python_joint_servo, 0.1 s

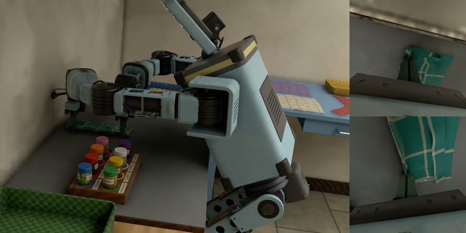R joints 119 8 -95 96 -93 85 -105, 447 35 14, 0 0 -100, 23 -97 0, 2. L joints 117 12 -90 59 -94 86 -120, 639 87 14, 2 1 -100, 21 -98 -1, 2. Torso joints 337. Base. Camera -188 1536 720, 25 -90 -35, -95 -31 11
right.servo_j([2.083, 0.141, -1.663, 1.681, -1.624, 1.480, -1.826])
right.gripper.move(0.002)
left.servo_j([2.043, 0.206, -1.573, 1.033, -1.649, 1.508, -2.102])
left.gripper.move(0.002)
torso.move(0.337)
base.move(0.000, 0.000, 0.000)

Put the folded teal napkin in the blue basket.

right.servo_j([2.095, 0.147, -1.649, 1.690, -1.609, 1.491, -1.824])
right.gripper.move(0.004)
left.servo_j([2.058, 0.205, -1.568, 1.036, -1.643, 1.524, -2.098])
left.gripper.move(0.003)
